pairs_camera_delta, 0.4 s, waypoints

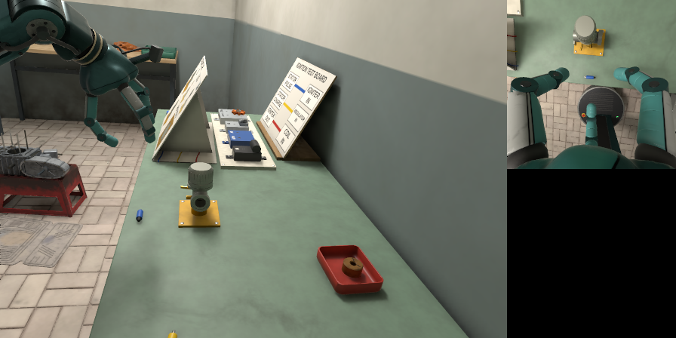R -223 -73 670, 26 81 53, -25 59 -77, 79, tips 0 -48 152, 41 24 153, -41 24 152. Base. Camera 1234, 10 -91 -41

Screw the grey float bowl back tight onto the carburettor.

done
